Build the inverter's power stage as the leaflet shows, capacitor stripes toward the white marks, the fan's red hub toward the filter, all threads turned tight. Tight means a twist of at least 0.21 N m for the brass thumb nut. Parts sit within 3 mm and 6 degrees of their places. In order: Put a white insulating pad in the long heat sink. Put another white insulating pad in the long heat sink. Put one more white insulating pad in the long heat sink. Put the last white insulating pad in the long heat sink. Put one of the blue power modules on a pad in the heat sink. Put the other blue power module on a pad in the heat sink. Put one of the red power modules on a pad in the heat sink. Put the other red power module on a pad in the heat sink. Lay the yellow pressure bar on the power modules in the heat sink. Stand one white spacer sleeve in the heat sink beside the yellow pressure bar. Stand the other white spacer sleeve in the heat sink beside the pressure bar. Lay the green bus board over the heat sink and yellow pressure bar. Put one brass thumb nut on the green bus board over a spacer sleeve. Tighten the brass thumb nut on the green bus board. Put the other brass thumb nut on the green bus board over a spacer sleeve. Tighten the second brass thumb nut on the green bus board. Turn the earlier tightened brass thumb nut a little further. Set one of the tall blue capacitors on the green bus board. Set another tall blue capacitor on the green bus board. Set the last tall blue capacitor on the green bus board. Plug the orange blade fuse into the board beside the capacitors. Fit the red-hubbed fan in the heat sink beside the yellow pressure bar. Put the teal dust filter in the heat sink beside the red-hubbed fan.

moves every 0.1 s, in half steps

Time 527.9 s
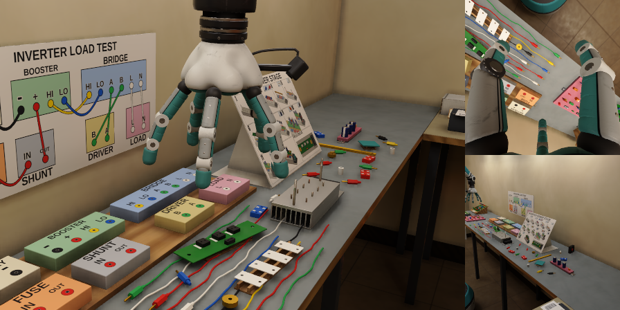C517 R501553423500600500428500431158t500410647i585472647m553573647r447573647l415472647e584433441

R503498501
R503502501
R502514499e497518499
R504528499e499534498
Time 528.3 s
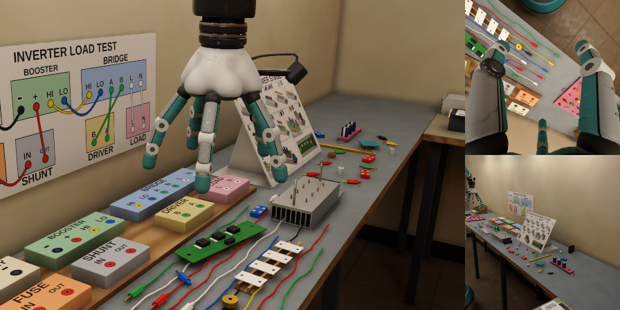C517 R501555423500600500428500431158t500410647i585472647m553573647r447573647l415472647e584434441

R504542500e497544499
R503546501e495546498
R503546501e495546498
R503540501e497544499
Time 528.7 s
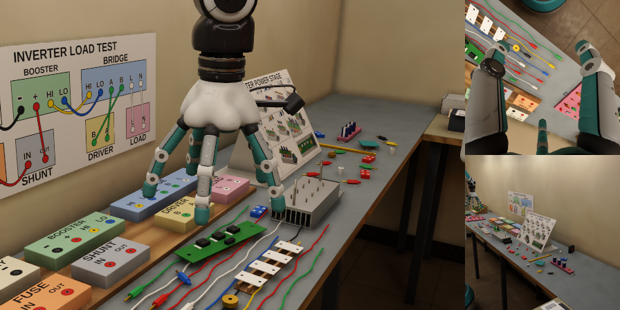C517 R501566423500600500428500431158t500410647i585472647m553573647r447573647l415472647e583444441

R504536500e499542498
R504538499e497542499
R504538499e497542499
R502538499e497542499
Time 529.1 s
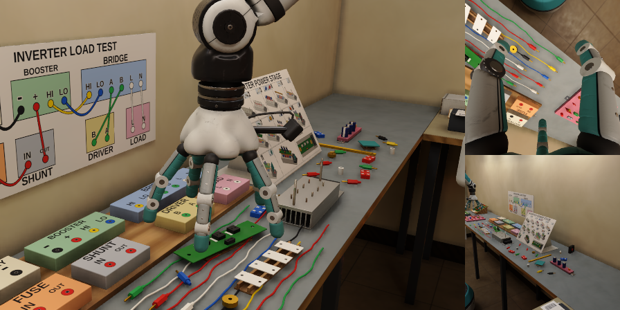C517 R501574423500600500428500431158t500410647i585472647m553573647r447573647l415472647e583452441

R503536501e497542499
R503532501e500540500
R503522501e504536500
hold
